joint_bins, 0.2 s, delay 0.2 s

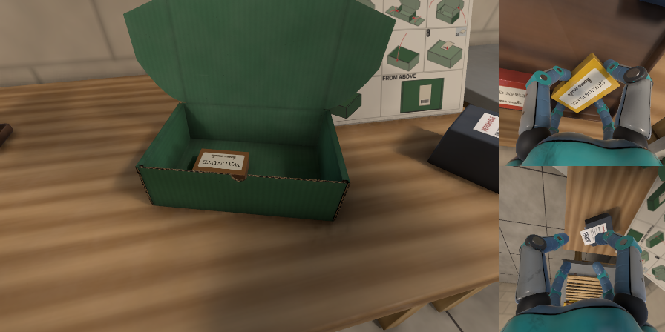R joints 81 78 -58 108 104 -100 66, 425 -328 1089, 1 0 -100, 97 -26 1, 56, tips 0 -34 123, 34 0 123, 0 35 123, -34 0 123. L joints 33 76 -52 55 93 -67 -26, 398 676 783, 1 1 -100, -99 15 -1, 81, tips 0 48 123, 30 0 123, 0 -46 123, -34 0 123. Torso joints 450. Base. Head 7 42. Camera 160 10 1049, 74 9 -67, 12 -99 0

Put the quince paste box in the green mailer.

128 128 128 128 128 128 128 113 128 128 128 128 128 128 128 128 128 128 128 128 129 142 132 146 130 119 136 132 128 128 128 128 128 128 128 128 128 128 128 128 128 128 128 128 128 128
